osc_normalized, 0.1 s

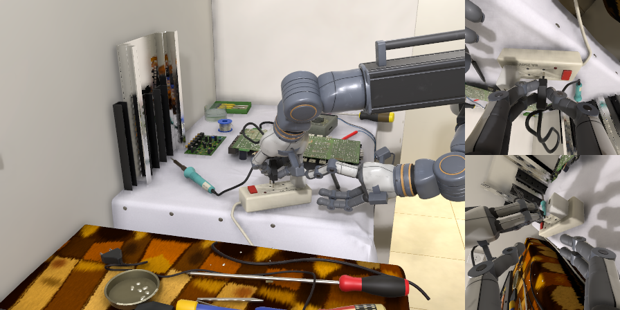R 535 -252 78, 54 -80 -26, -53 -9 -84, 55, tips 0 -37 145, 12 35 146, -12 35 147. L 577 -352 86, -16 -58 -80, 97 -26 -1, 7, tips 0 12 144, 12 -12 146, -12 -12 146. Camera 1073 388 489, -44 -81 -38, -87 49 -3

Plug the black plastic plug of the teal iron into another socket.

[0.000, 0.000, 0.000, 0.000, 0.000, 0.000, 0.12, 0.000, 0.000, 0.000, 0.000, 0.000, 0.000, 0.000, 0.000, 0.000, 0.000, 0.000, -0.015, -0.001, 0.006, 0.001, 1.00, 0.000, 0.000, 0.000, 0.000, 0.000, 0.000, 0.000, 0.000, 0.000]
